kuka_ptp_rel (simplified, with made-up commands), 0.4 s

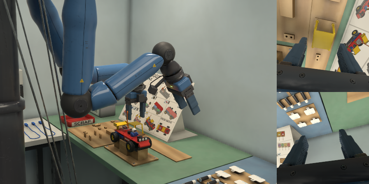R joints 11 -11 134 2 -93 -3, 439 -281 259, 50 -7 -87, 14 99 0, 68. L joints -4 17 76 0 -93 -85, 537 186 90, 0 0 -100, 100 2 0, 67. Torso joints 796. Base. Camera -414 -1189 595, 56 80 -23, 82 -57 2

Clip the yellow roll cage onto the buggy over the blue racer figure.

R: PTP_REL {A1 -0.08, A2 0.19, A3 -0.25, A4 -0.06, A5 -0.01, A6 0.06}
L: PTP_REL {A1 0.30, A2 0.63, A3 -2.52, A4 0.29, A5 1.65, A6 -1.34}
